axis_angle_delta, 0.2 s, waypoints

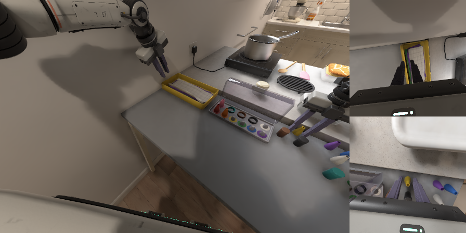R 519 -453 17, 0 0 -100, -51 -86 0, 38. L 678 159 141, 39 -19 -90, 77 -46 43, 20. Base. Head 10 48. Camera 148 14 424, 66 12 -74, 17 -98 0

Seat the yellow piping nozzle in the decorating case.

right position: 0.0 0.0 0.0; gripper: 3.5
base: 0.0 0.0 0.0
